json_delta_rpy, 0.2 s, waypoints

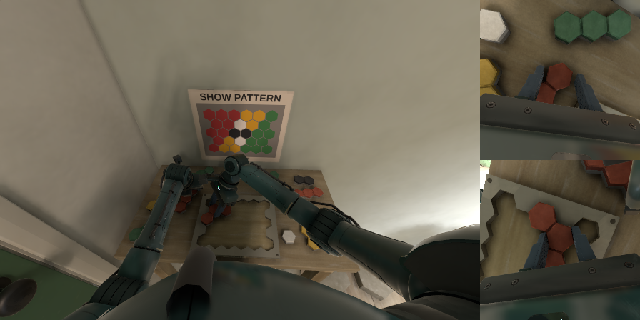R 464 7 34, -12 42 -90, 96 29 1, 39. L 576 93 31, 44 -1 -90, -2 -100 0, 51. Base. Head -11 44. Camera 110 -16 606, 71 -14 -69, -20 -98 0

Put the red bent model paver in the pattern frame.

{"right": {"position": {"x": -1.1, "y": -0.1, "z": -2.9}, "grip": 0.27}, "left": {"position": {"x": 0.2, "y": 0.1, "z": -4.2}}, "base": {"forward": -0.3, "left": 0.0, "turn_left": 0.0}}
